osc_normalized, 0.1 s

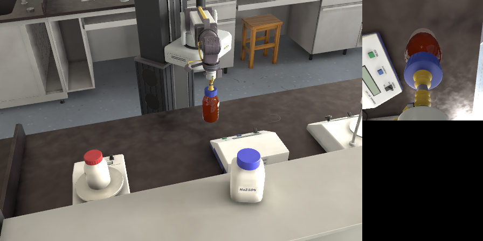R 360 -388 1044, 0 0 -100, -78 63 0, 0. Camera 1039 -1507 1837, -49 65 -59, 82 58 -4

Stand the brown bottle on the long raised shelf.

[0.003, -0.006, 0.034, 0.000, 0.000, 0.000, 1.00]
